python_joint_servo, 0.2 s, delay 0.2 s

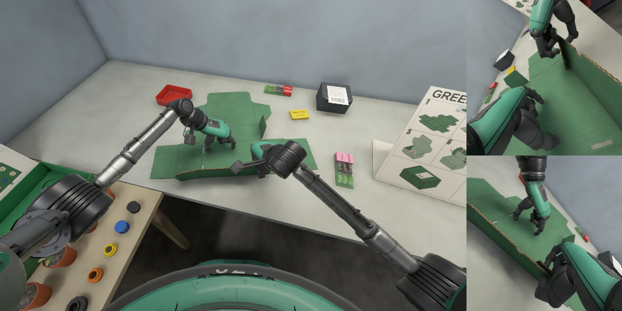R joints 16 28 -42 117 7 -74 36, 425 -66 54, 2 -1 -100, 97 23 1, 9, tips 17 28 106, 19 59 105, 6 44 66, -10 41 59, -22 41 54. L joints 41 18 -40 68 66 -68 -58, 526 58 17, 1 0 -100, -20 98 0, 49, tips 17 -3 124, 15 -90 125, 6 -44 74, -10 -40 66, -22 -39 59. Torso joints 303. Base. Head 1 51. Camera 101 1 569, 58 2 -81, 2 -100 0
right.servo_j([0.271, 0.487, -0.730, 2.044, 0.121, -1.300, 0.637])
right.gripper.move(0.009)
right.move_thumb(0.017, 0.028, 0.106)
right.move_index(0.019, 0.059, 0.105)
right.move_middle(0.006, 0.044, 0.066)
right.move_ring(-0.010, 0.041, 0.059)
right.move_little(-0.022, 0.041, 0.054)
left.servo_j([0.721, 0.320, -0.697, 1.186, 1.157, -1.188, -1.011])
left.gripper.move(0.049)
left.move_thumb(0.017, -0.003, 0.124)
left.move_index(0.015, -0.090, 0.125)
left.move_middle(0.006, -0.044, 0.074)
left.move_ring(-0.010, -0.040, 0.066)
left.move_little(-0.022, -0.039, 0.059)
torso.move(0.303)
base.move(0.000, 0.000, 0.000)
head.move(0.024, 0.886)

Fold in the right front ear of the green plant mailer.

right.servo_j([0.279, 0.482, -0.730, 2.032, 0.126, -1.299, 0.632])
right.gripper.move(0.033)
right.move_thumb(0.015, 0.013, 0.107)
right.move_index(0.016, 0.079, 0.107)
right.move_middle(0.006, 0.044, 0.073)
right.move_ring(-0.010, 0.040, 0.062)
right.move_little(-0.021, 0.039, 0.058)
left.servo_j([0.715, 0.314, -0.699, 1.149, 1.160, -1.176, -1.040])
left.gripper.move(0.048)
left.move_thumb(0.017, -0.002, 0.125)
left.move_index(0.015, -0.087, 0.126)
left.move_middle(0.006, -0.044, 0.073)
left.move_ring(-0.010, -0.040, 0.067)
